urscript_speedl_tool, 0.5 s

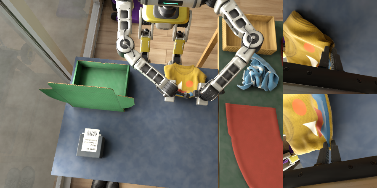R 156 1160 366, 14 97 22, -10 24 -97, 8. L 302 1158 350, -3 97 24, -10 24 -97, 7. Base. Camera 1220, 0 96 29, 100 0 0

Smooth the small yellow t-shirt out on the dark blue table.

speedl(in_tool([-0.002, 0.054, 0.028, -0.08, 0.00, -0.01]), a=5) # right
rq_move(237) # right
speedl(in_tool([0.003, 0.055, 0.028, -0.08, -0.01, 0.01]), a=5) # left
rq_move(237) # left
set_base([0.000, 0.000, 0.000])
